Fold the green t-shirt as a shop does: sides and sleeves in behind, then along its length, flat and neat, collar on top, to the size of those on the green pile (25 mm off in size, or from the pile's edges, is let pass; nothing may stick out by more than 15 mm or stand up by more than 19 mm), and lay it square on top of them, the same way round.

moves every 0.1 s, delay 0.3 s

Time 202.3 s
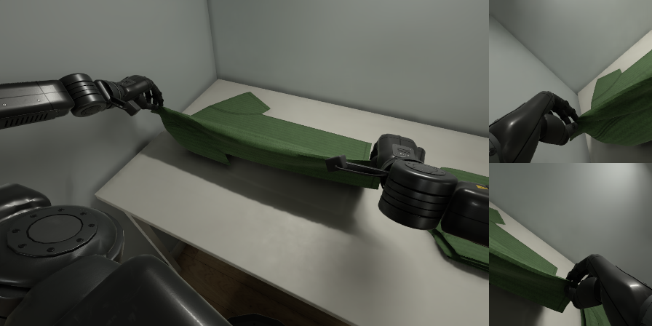C549 R568594330517591537540459582000t516544622i521559625m504559625r488555622l472556609e614547244 L429594394508591541461541418000t517457623i525443625m504442626r487449621l472448609e382533289 E537546

R494507486 L495506486
R495508487 L495508487
R495510487 L495510487
R495512487 L495512487
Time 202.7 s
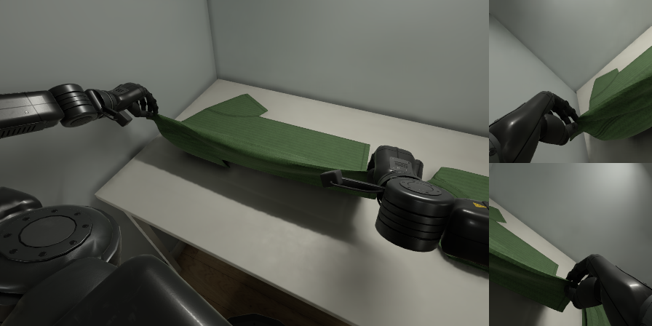C549 R566597324518591537540459582000t516544622i521559625m504559625r488555622l472556609e614549244 L426597388509591541460541418000t517457623i525443625m504442626r487449621l472448609e380534283 E537546

R495513487e499506501 L495512487
R495514488 L495513488
R495514488 L495513488
R495514488 L495514488
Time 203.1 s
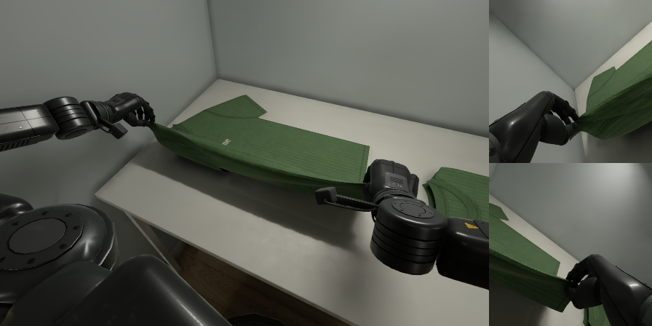C549 R563601319518591537540459582000t516544622i521559625m504559625r488555622l472556609e614552244 L424602383509591541460541418000t517457623i525443625m504442626r487449621l472448609e378538278 E537546

R496513488 L495513488
R496513488 L496512488
R496513488 L496512488
R495513488e499507502 L495512489
